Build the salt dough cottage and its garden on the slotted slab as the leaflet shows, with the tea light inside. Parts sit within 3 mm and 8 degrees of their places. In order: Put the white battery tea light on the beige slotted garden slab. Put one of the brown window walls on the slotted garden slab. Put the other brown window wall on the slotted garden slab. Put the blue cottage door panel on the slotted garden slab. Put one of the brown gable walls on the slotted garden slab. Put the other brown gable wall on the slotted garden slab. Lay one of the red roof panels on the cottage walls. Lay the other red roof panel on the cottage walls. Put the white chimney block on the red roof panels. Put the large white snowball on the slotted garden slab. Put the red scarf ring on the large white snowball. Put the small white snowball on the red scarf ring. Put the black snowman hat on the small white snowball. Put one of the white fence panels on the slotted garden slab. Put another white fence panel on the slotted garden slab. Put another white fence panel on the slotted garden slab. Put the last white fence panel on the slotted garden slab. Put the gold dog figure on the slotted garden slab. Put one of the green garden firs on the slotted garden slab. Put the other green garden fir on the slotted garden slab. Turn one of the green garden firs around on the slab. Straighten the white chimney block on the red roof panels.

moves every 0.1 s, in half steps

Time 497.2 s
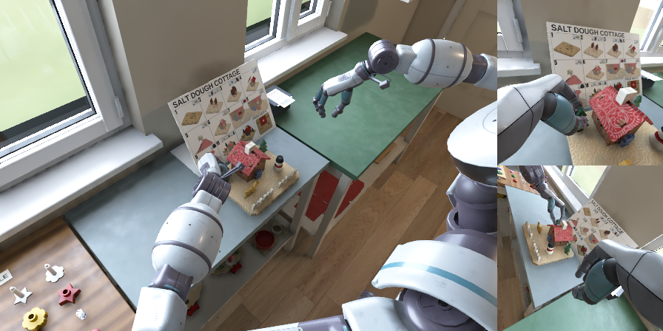C549 R582687471500600499400500507021t521537654i530578655m506579654e720634454 L491718424541579545566508425005t524453652i529426654m506429651e466668266

Lt499504500i500496500m500496500
L500498500
L495494497t500504500m500497501
L489486491t499505500m500497502
L480476483m500497502
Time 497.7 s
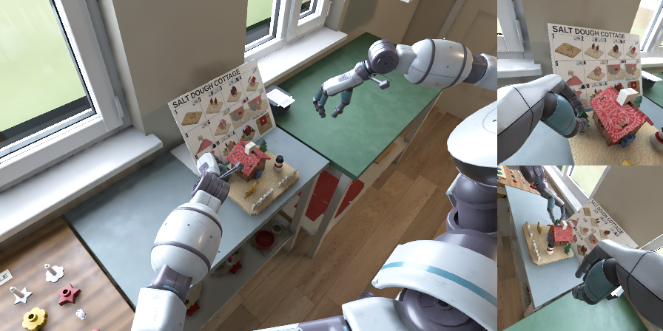C549 R582687471500600499400500507021t521537654i530578655m506579654e720634454 L490717423541579545566508425015t523458652i529422654m506424652e465667264

L475466474498502501500t498504501m500498502
L478460456495510510500
L487458441490518516500m500499501
L493458430487522522500e494430450
L497458424485524523500e499432449
